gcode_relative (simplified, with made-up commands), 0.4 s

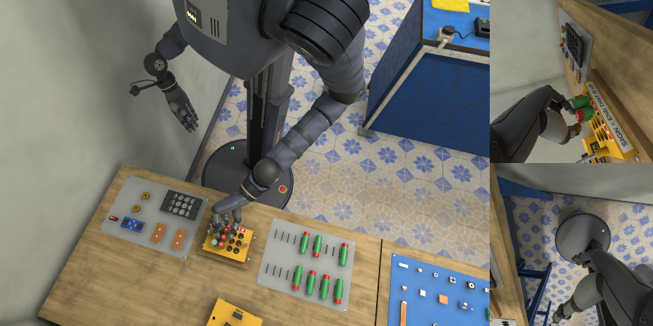R 175 -112 71, 9 92 -37, -8 -36 -93, 96, tips 15 -12 123, 21 106 124, 4 106 125, -13 107 122, -28 104 102. L 365 245 78, 69 51 -52, -58 81 2, 10, tips 16 -29 124, 16 -64 125, 7 -45 63, -10 -43 56, -22 -42 51. Base. Camera 424 392 847, -31 -30 -90, -68 73 -1

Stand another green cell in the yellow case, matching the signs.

T2 G91 G1 X0.1 Y0.0 Z7.0 A0.0 B0.0 C0.0 S14.5
T2 M100 (thumb) -1.2 0.4 0.0
T2 M100 (index) -1.0 -1.5 0.0
T2 M100 (middle) 0.1 1.0 5.4
T2 M100 (ring) 0.2 1.2 4.7
T2 M100 (little) -0.7 0.2 3.0
